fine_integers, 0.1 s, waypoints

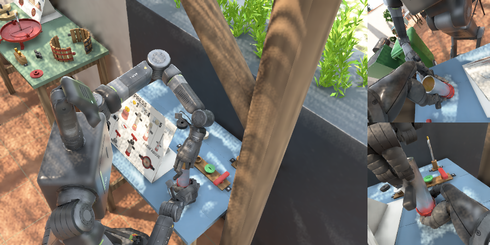R 348 137 28, -21 79 -58, 97 26 -1, 52, tips 16 14 124, 24 81 125, 7 81 125, -10 43 56, -22 41 51. L 348 143 159, 0 0 -100, 56 83 0, 59, tips 15 -10 125, 24 -84 126, 7 -84 125, -10 -41 64, -22 -40 58. Base. Camera 298 -715 1352, 3 68 -74, 100 -3 2
34811,13686,2824,-13969,-18093,-7094,5185,1571,1424,12426,2370,8103,12529,670,8116,12467,-988,4292,5556,-2175,4149,5091,34771,14346,15911,9159,30051,42,5919,1505,-972,12452,2412,-8413,12558,662,-8367,12547,-977,-4055,6418,-2164,-3960,5758,0,0,0

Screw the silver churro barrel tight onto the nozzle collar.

34842,13619,2856,-13991,-18192,-7092,3685,1859,5125,11416,2224,6414,12252,599,6276,12066,-999,4314,5517,-2137,4149,5099,34733,14206,16061,4461,31068,-63,5893,1538,-1013,12454,2411,-8432,12559,668,-8353,12549,-977,-4056,6487,-2145,-3965,5787,30,-30,-8
